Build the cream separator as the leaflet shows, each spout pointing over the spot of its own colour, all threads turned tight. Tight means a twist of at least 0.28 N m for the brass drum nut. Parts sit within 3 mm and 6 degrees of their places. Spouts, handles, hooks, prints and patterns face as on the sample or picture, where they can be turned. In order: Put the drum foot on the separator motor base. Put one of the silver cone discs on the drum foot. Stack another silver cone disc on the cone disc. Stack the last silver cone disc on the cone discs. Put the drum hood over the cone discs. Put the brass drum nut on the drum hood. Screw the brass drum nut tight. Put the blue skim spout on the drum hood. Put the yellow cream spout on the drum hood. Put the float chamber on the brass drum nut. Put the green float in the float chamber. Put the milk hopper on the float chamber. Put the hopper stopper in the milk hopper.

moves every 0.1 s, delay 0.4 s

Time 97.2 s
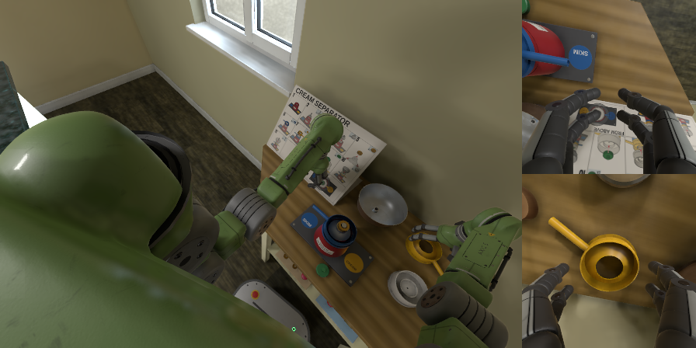C556 R654690302507599510416500554113t519435646i518564647m482564646r482435646e590617247 L544663356500600501425499566024t519520646i518480647m482480646r482520647e493615299

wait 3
R499506500
R499512500
R498516500
R498515499
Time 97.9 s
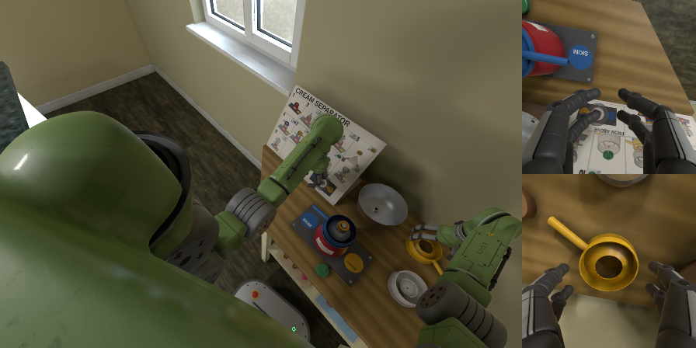C556 R654690302507599510416500554113t519435646i518564647m482564646r482435646e590618247 L544663356500600501425499566024t519520646i518480647m482480646r482520647e493615299

R499512500
R499508499t500504500i500498500m500497500r500503500
R499504499t500509500i500492500m500491500r500509500
Rt500512500i500489500m500487500r500513500
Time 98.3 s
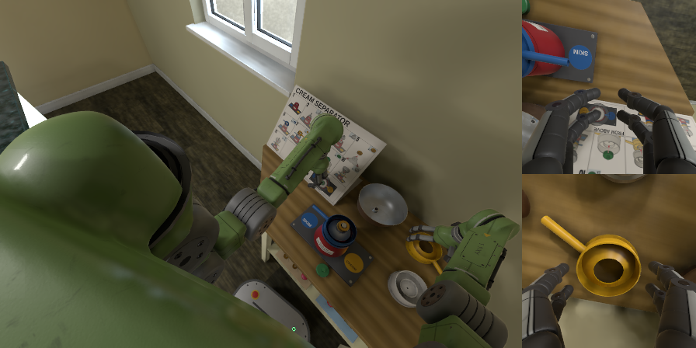C556 R654695303506599510416500554113t519435646i518564647m482564646r482435646e591618248 L544663356500600501425499566024t519520646i518480647m482480646r482520647e493615299

R499500499t500510500i500489500m500488500r500513500
Ri500496500m500494500r500506500
Rt500498501i500495501m500493501r500506501
Rt500505502i500483501m500482501r500516501
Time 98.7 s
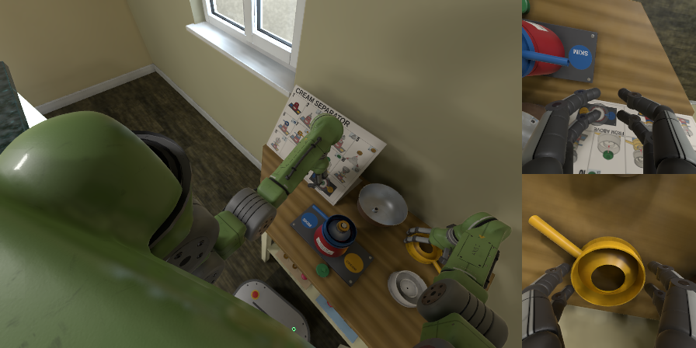C556 R654699303507599510416500554107t519439646i518562647m482561646r482439646e591618249 L544663356500600501425499566024t519520646i518480647m482480646r482520647e492615299

Rt500513502i500473500m500472500r500527500
Rt500517501i500473499m500472499r500530499
Ri500475499
Rr500531498
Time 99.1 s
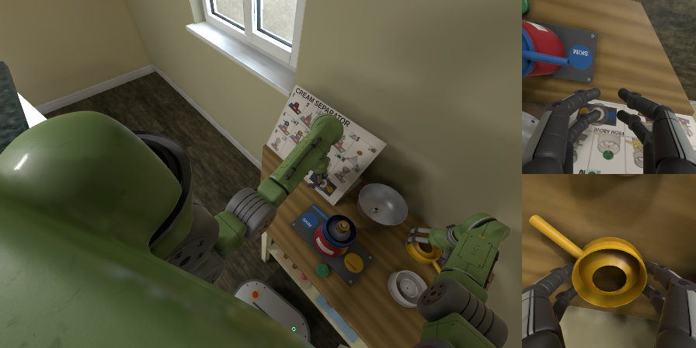C556 R654699303507599510416500554096t519444646i518557647m482555646r482446646e591618249 L544663356500600501425499566024t519520646i518480647m482480646r482520647e493615299

R497492500
R494479500501499500500
R487464501501498500500
R475456501500496500500
R465453502500495500500
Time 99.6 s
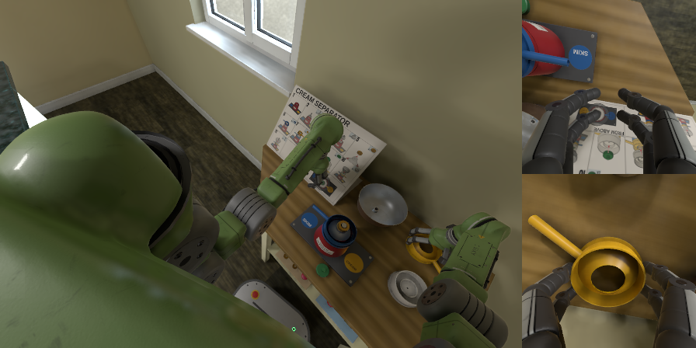C556 R654699303507599510416500554093t519444648i518553647m482552647r482445647e591618249 L544663356500600501425499566024t519520646i518480647m482480646r482520647e493615299

R459456502500494501500
R454461503499493501500
R449467504499492501500
R446472504499492501500 L500500500
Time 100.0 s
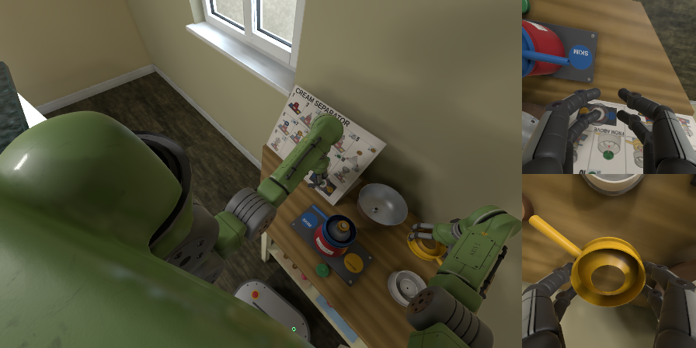C556 R647685303507599511414500551093t519444648i518553647m482552647r482445647e585620246 L544663356499600501425499566024t519520646i518480647m482480646r482520647e492615299

R445473504499492501500
R445474504500491501500
R445473504500491501500
R445474504500491500500
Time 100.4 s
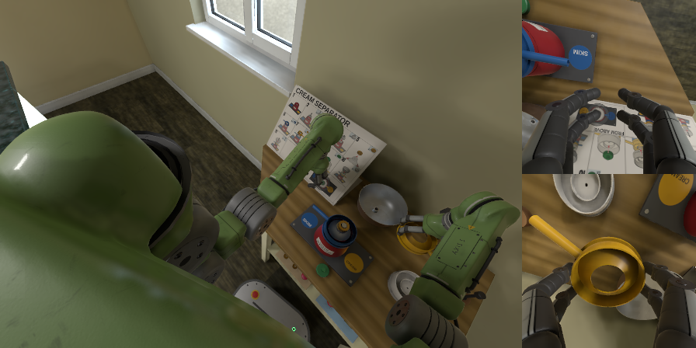C556 R628670305506599511409500542093t519444648i518553647m482552647r482445647e575622242 L544664356499600501425499566024t519520646i518480647m482480646r482520647e493615299

R445473504499492500500
R444477504499492501500
R444481504499491501500
R444487504500491501500
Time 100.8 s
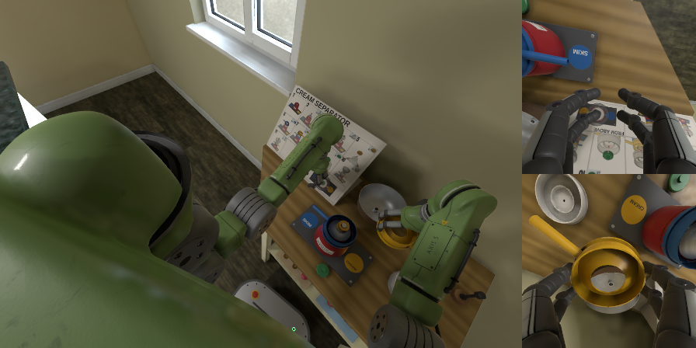C556 R606659306504599512405500531093t519444648i518553647m482552647r482445647e564622238 L544664356500600501425499566024t519520646i518480647m482480646r482520647e493615299

R445492503500491501500
R454499502500493501500e487494494 Le501501501
R469506502500495501500
R484508501
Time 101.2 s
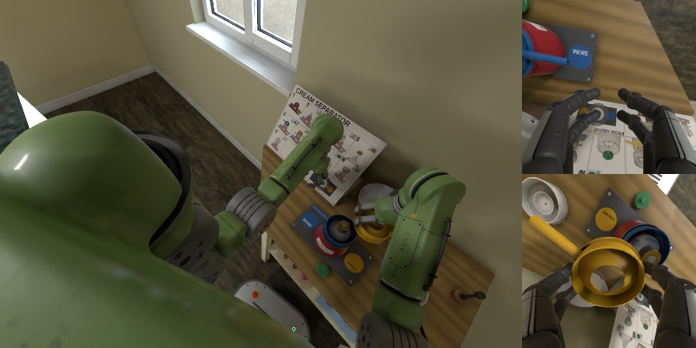C556 R584651308503599512402501520093t519444648i518553647m482552647r482445647e556619235 L544664356500600501425499566024t519520646i518480647m482480646r482520647e493615299

R494506500
hold
R500499499
hold
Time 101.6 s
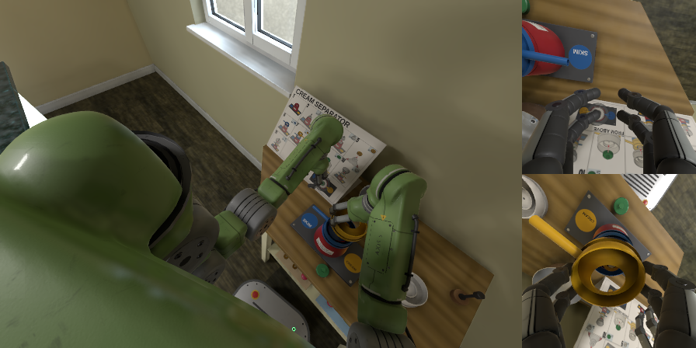C556 R568652310502599512401500511093t519444648i518553647m482552647r482445647e551619233 L544664356500600501425499566024t519520646i518480647m482480646r482520647e493616299

hold
hold
hold
hold
hold
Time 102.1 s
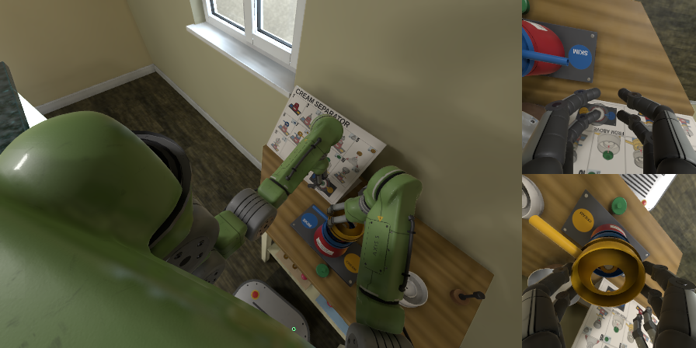C556 R567653310501599512401500511093t519444648i518553647m482552647r482445647e550620232 L544664356500600501425499566024t519520646i518480647m482480646r482520647e493616299

R500500498
hold
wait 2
R499503499499499500500
R499508499
